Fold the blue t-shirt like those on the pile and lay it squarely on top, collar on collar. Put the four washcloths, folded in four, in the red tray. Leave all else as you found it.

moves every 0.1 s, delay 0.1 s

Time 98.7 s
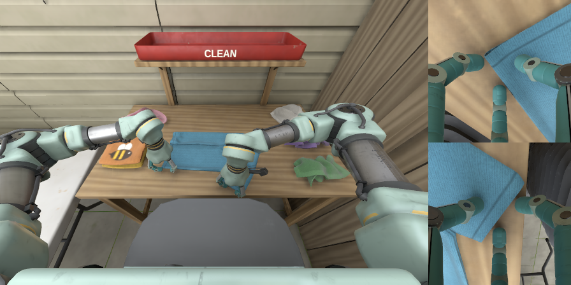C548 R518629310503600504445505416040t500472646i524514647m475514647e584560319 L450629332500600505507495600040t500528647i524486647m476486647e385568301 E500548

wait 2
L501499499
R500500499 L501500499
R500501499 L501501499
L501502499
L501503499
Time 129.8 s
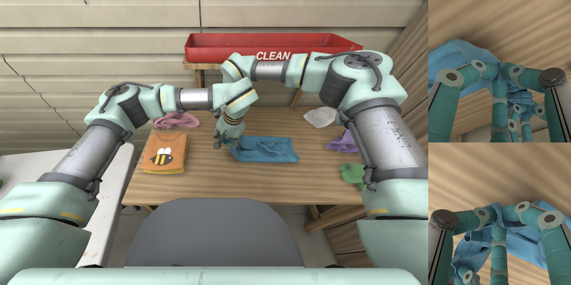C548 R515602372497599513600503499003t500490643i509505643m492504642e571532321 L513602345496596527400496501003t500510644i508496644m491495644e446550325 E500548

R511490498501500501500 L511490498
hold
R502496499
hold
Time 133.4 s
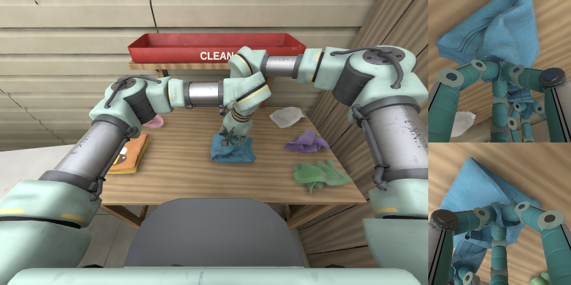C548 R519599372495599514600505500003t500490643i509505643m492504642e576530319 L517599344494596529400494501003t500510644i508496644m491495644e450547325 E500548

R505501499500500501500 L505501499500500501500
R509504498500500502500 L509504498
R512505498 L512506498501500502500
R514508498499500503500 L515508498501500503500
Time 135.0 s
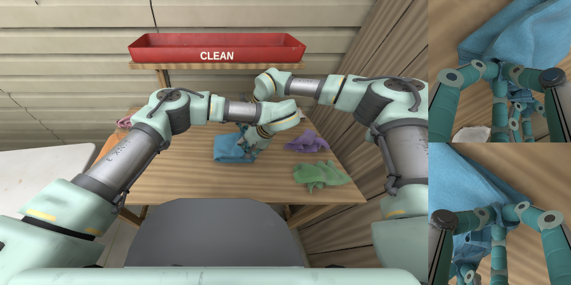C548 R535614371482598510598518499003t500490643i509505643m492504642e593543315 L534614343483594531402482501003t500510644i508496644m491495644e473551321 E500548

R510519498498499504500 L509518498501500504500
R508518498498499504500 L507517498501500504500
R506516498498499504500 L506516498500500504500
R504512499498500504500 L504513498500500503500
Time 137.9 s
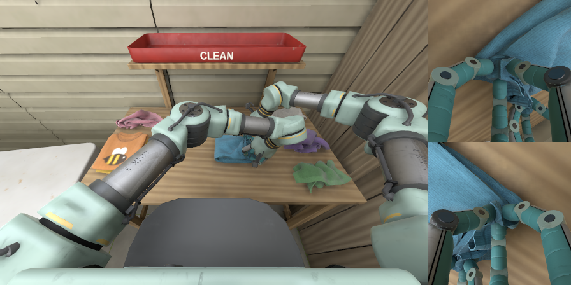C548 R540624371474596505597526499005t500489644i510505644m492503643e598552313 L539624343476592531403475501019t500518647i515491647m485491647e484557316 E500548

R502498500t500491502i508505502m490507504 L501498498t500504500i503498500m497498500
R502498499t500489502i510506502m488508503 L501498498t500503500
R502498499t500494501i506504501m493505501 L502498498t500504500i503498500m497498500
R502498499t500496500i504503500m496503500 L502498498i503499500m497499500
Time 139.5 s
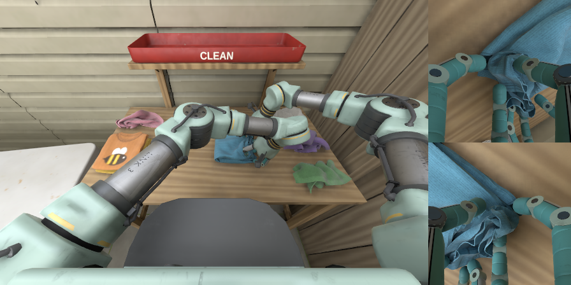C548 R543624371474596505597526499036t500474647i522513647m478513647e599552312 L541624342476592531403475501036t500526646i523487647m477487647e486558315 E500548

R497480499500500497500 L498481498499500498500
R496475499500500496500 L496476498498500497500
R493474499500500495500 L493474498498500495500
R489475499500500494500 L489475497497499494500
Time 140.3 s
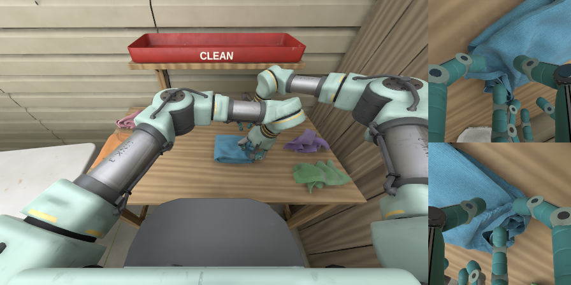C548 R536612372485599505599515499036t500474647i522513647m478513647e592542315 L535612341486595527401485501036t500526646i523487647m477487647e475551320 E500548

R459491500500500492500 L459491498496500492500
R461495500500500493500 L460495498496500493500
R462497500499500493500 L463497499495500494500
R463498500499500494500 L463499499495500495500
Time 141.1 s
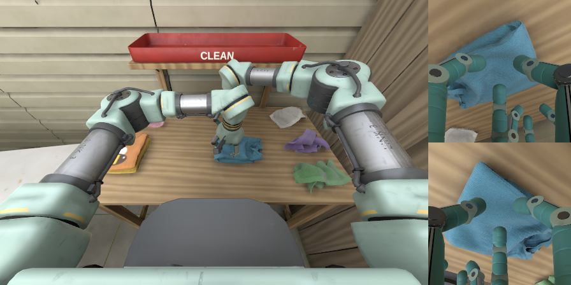C548 R513610373500600503600500499036t500474647i522513647m478513647e566538323 L512610341500598518400500502036t500526646i523487647m477487647e444554325 E500548

R465502499499500495500 L466502500496500495500
R469502499499500496500 L469502500497500496500
R475502499499500496500 L475502501497500497500
R482502499 L482502500498500498500
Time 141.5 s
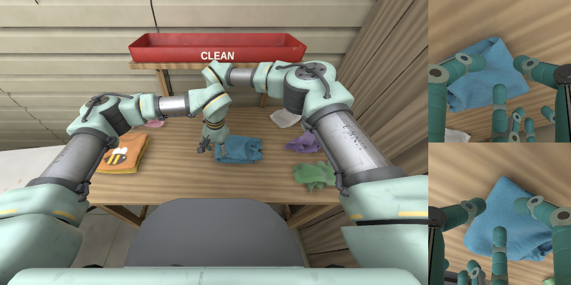C548 R502611373505600502600495499036t500474647i522513647m478513647e552538324 L501611341505599514400505501036t500526646i523487647m477487647e430558324 E500548

R489501499 L490501499
hold
L499499499
hold
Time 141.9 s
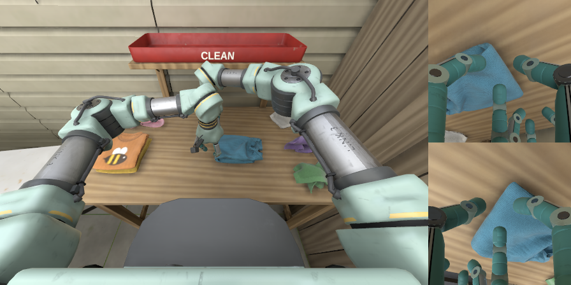C548 R498611373507600501600493499036t500474647i522513647m478513647e545540324 L498611342507599512400506501036t500526646i523487647m477487647e425559323 E500548

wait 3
R502498498 L501499500
R503498498 L502499500
hold
hold
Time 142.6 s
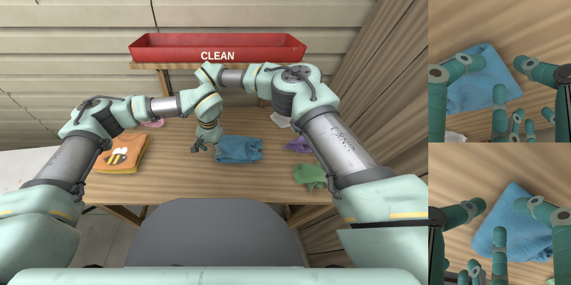C548 R499611373507600501600493499036t500474647i522513647m478513647e545540324 L498611342506599512400506501036t500526646i523487647m477487647e425559323 E500548

R501499499
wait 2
R501499498500502500500 L501498499500502500500
R501499498500505500500t500499500i501500500m499500500 L501498499500505500500
R502499499501509500500 L502499499500509501500
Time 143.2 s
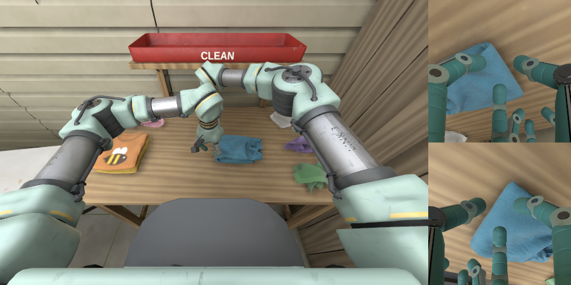C548 R499611373507600501600493499036t500474647i522513647m478513647e545540324 L498612342506599512400506502036t500526646i523487647m477487647e425559323 E500548

R503499499501513500500i501501500 L502499500501513502500
R504500499501517501500 L503500500501517502500
R504500499501520501500t500499500i501501500m499501500 L503500500501520503500t500501500i501499500m499500500
R504501500501521501500 L503501500501521503500
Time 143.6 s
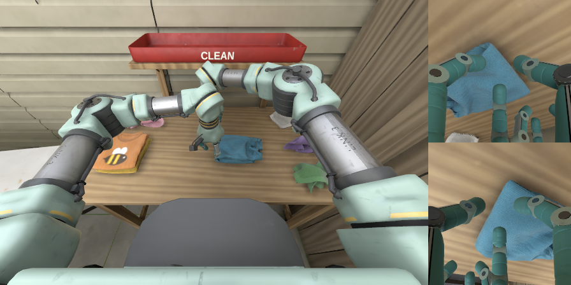C548 R500612373507600501599493486038t500473647i523514647m477513647e546540324 L498611342507599512401505514036t500526646i523487647m477487647e426558323 E500548

R504501500501522501500t500499500m499501500 L503501500501521503500t500501500m499499500
R504502500501522501500t500499500i501500500 L503502500501521503500
R504502499501522501500t500499500m499501500 L503502500500522503500t500501500i501500500
R503503499501522501500t500499500 L504503500501522503500
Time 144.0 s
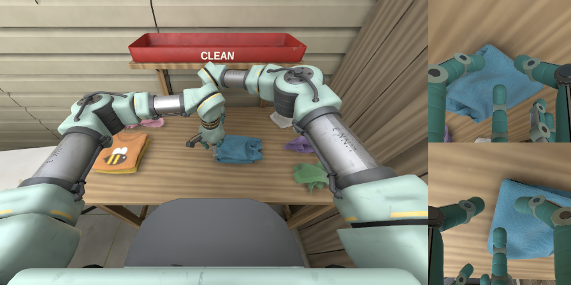C548 R501612374506600501593495463040t500472647i524514647m476514647e547541324 L499612342506599511407501537038t500527646i524486647m476486647e427556323 E500548

R503503499501522501500t500499500i501501500m499501500 L503503500501522503500
R503504499501522501500t500499500 L503504501501522503500
R504505499501522500500t500499500i501501500m499500500 L502504501501522503500t500501500m499500500
R504506499501521500500t500499500m499500500 L503505501501522503500
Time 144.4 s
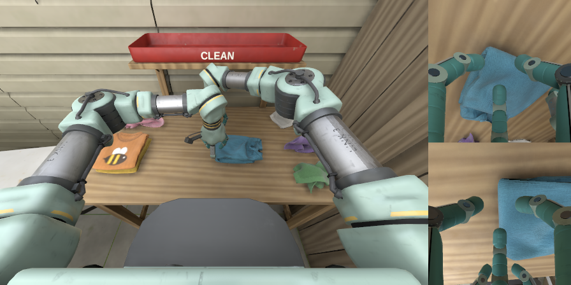C548 R501614374505600500581496441042t500471647i525515647m475515647e548542324 L500614343505599511419498559039t500528646i524486647m476486647e428554323 E500548

R503506499501521501500t500499500i501501500 L503506500501521503500
R503505499501522501500t500499500 L502506500501521503500
R503506498501521501500 L502506500500521503500i501499500
R503507498501518501500 L502507500500518502500
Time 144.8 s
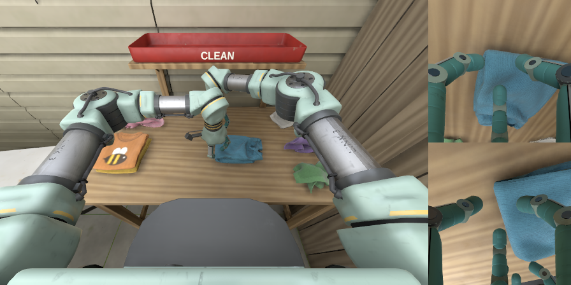C548 R502616374504600500564497423044t500470647i526515647m474515647e549544324 L501616343504599510436495576040t500529646i524486647m475486647e430553324 E500548

R502509498501513500500 L502508501500513502500
R502512498500508500500 L502512501501508501500
R502515498 L502515500
R502517499 L501517500
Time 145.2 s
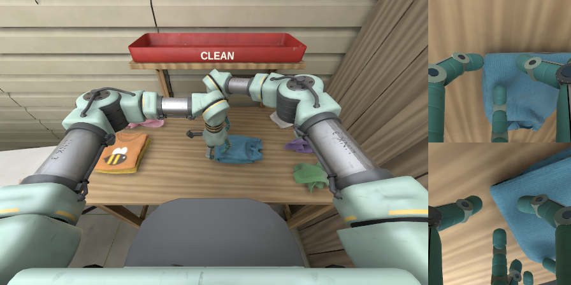C548 R503619374504600500550498414045t500469647i526516647m474515647e550546325 L501619344504599510450493586041t500529646i525485647m475486647e431554324 E500548

R502517499 L501517500500500500500
R501514498 L501514500
R501510498 L501511500
hold
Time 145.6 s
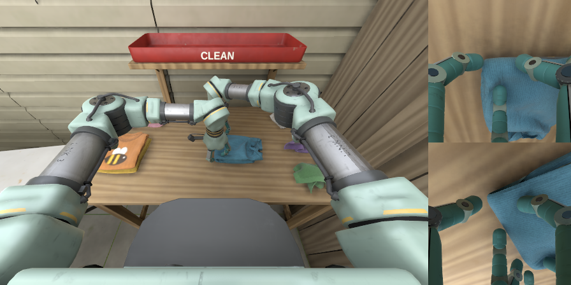C548 R504625374504600500549498413045t500469647i526516647m474515647e550550325 L502625344504599510451493587041t500529646i525485647m475486647e431557324 E500548

Lm499499500
L500500499
hold
hold
hold
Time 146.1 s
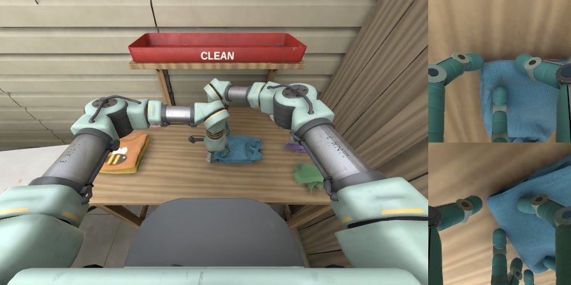C548 R504627374504600500549498413045t500469647i526516647m474515647e549551325 L502626344504599510450493587042t500529646i525485647m475485646e432559324 E500548

hold
hold
hold
hold
hold
hold
hold
hold
Lm500499499
hold
hold
Lm500499500
hold
Lm500500501
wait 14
R500500499 L500500499
hold
R500501498 L500501499
L500501500
R501501498 L500502500
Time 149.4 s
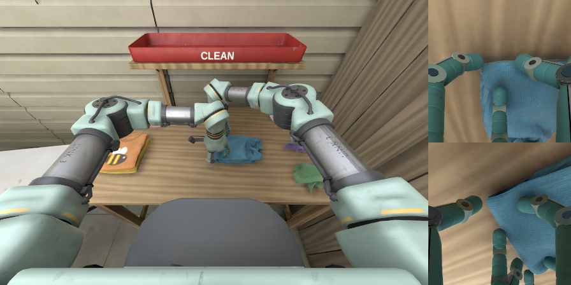C548 R503627374504600500549498413045t500469647i526516647m474515647e549551325 L502627344504599510451493587042t500529646i525485647m475485647e432559324 E500548

R501501499 L501502499
R501501499 L501502499
Ri501499499 L500502499
R500500498
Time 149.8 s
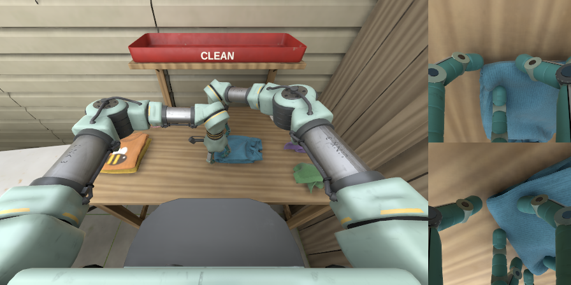C548 R504628374504600500549498413044t500469647i526516647m474515647e549552325 L502628345504599510451493587042t500529646i525485647m475485647e432559324 E500548

R500500498 Lm499500501
R500501498i501500500
R501501499 L500500499
R501502499m499501500
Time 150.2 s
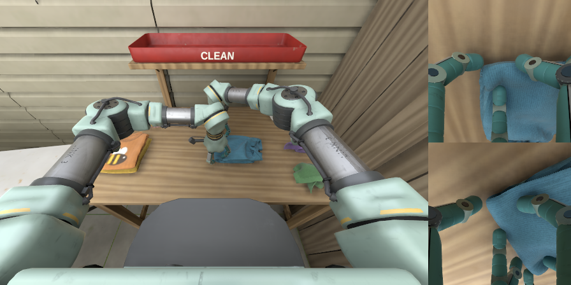C548 R504628374504600500549498413045t500469647i527515646m474515647e549552325 L502628345504599510451493587041t500529646i525485647m475486647e432560324 E500548

Rt500503500i499500501m502499500 Lt500498500i497502500m502502500
Rt500503499i498499500m504498499 Lt500496499i494504498m506504498
Rt500510497i489494496m513493495 Lt500499500i498501500m502501500
Rt500501500i500499500m501499500 L500501499t500496499i494503498m506503498
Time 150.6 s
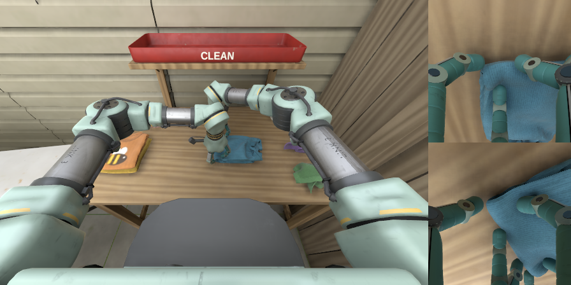C548 R504629374504600500549498413042t500472646i526515646m475514647e549552325 L502628345504599510451493587037t500527646i523487647m477487646e432560324 E500548

Rt500507498i491495497m509495497 Lt500491497i488506495m512507495
R500500498i495497499m505497499 Lt500487495i484509492m517509492
Rt500504499i495497499m505498498 L500500499t500491497i489506495m512506495
Rt500501501i499499501m501500501 Lt500497500i498501500m504502500
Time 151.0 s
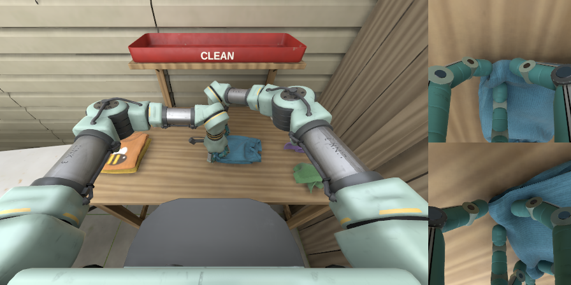C548 R504629374504600500549498413025t500479644i518511644m483509644e549552325 L502628345504599510450493587017t500519644i513492642m486492643e432560324 E500548

Rt500499501i501501501m499501501 L500500499t500501502i502499503m500499502
R500500499t500499501i502501501m498501501 Lt500502502i503498503m499498502
Ri502501501m499501501 Lm498498502
Rt500499501m499501501 Lt500501501
Rm499501501 L501501500i501499501
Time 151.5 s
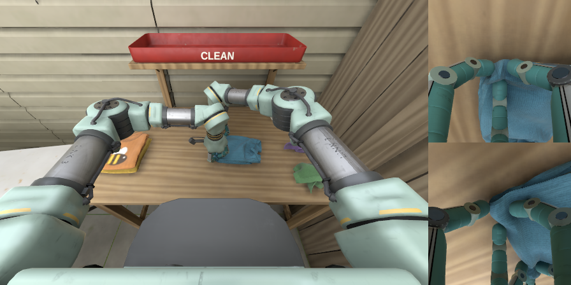C548 R504629374504600500549498413025t500479645i518511644m483509645e549553325 L502629345504599510450493587016t500518645i514493645m487493644e432560324 E500548

R501501498i502501502m499501501 Lt500501501m498498502
L501500499i501499501
Lm497498502
Ri502501501 L500500499
R501500499 Li501499500
Rt500501501i500500502m501500501 Lt500499500m497498502
R501501499t500502499i498499500m503499499 L501501499t500497499i496502498m501500500
Rt500513494i485491492m517491491 Lt500493497i490505495m506503497
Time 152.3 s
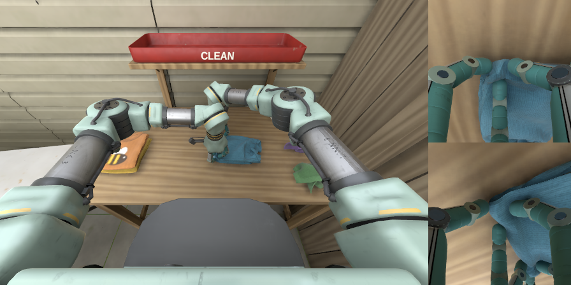C548 R504629374504600500549498413026t500478647i518511646m482510646e549553325 L502629345504599510450493587019t500519646i516491646m486492645e432560324 E500548

R501501498t500523488i474484483m527485482 Lt500489495i485508492m512506494
Rt500522488i473484481m527485481 Lt500489495i486508492m512507493
Rt500522486i472484477m528485477 Lt500483490i478512485m522512485
R501499499t500522486m528485477 Lt500478486i472515477m529515477
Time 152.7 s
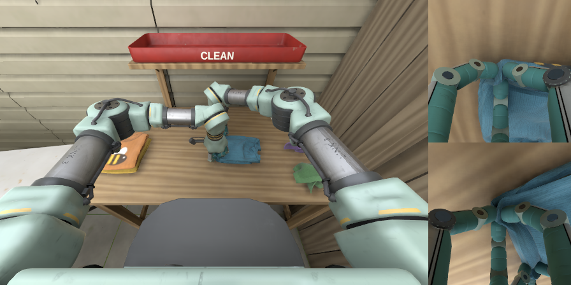C548 R504630374504600500549498413004t500489642i509504641m491503641e549553325 L502629345504599510450493587006t500512643i509496642m489496643e432560324 E500548

Ri473485478 Lt500480487i474514478m528513478
R501500499t500520487i474486479m527486478 L500501499t500481488i475513480m527512480
Rt500519488i475486481m526487480 Lt500482489i476512481m526511481
R500501499t500518489i476487482m525487481 Lt500483490i477512483m525511483
Ri477487483m524488482
Rt500517490i478488484m523488483 Lt500484490m524510483
Rt500516491i479489485m522489484 Lt500484491i478511484m523510484
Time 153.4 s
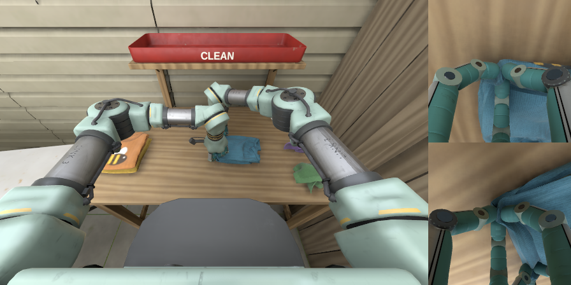C548 R504630374504600500549498413004t500489643i509504642m491503642e549553325 L502629345504599510451493587004t500511643i508497642m490498643e432561324 E500548

Rt500517490i478488484m524488483 Lt500483490i477512483m525511483
Rt500523484i471484475m530485474 Lt500476484i470516473m531514473
Rt500524483i470483473m531484472 Lt500475483i469516472m532515472
Lm533515471
Rt500524483
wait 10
L499502499
hold
hold
R501497499 L500498498
R502494499501500501500 L501495498500500501500
R502487498501500502500 L502489498
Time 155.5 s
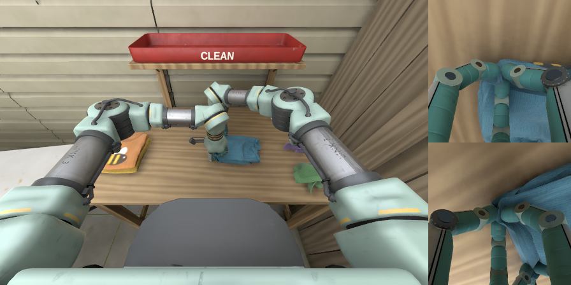C548 R504630374504600500549498413003t500490643i509504642m491503642e549553325 L502629345504599510451493587004t500510643i508497642m490498643e432561324 E500548

R503481498 L503484498501500502500
R504475497501500503500 L504478497501500503500
R505471497502500503500 L505473496502500503500
R506470496 L505471495
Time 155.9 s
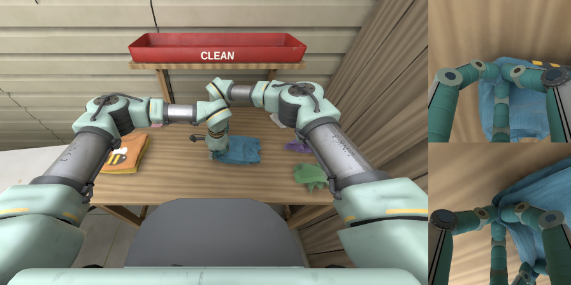C548 R505624373501600501549500413003t500490643i508504642m491503642e553550325 L503624344502599511451491587003t500510643i508497642m490498643e433557324 E500548

R507469496502501502500 L506471495501501501500
R508470495 L506471494501502501500
R509470494501502500500 L507471494
R509470493501502500500 L507470493501502501500
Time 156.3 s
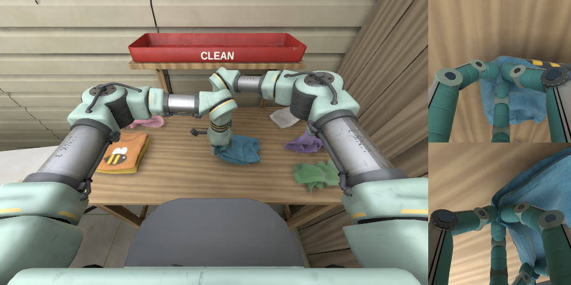C548 R507615373499600503548503413003t500490643i508504642m491503642e558543324 L505615343500599512452489587003t500510643i508497642m490498643e435551325 E500548

R510470492501502500500 L507470492
R510470492501502500500 L507470491501502500500
R509470491 L506470491
R508470491501502500500 L505470491502502500500
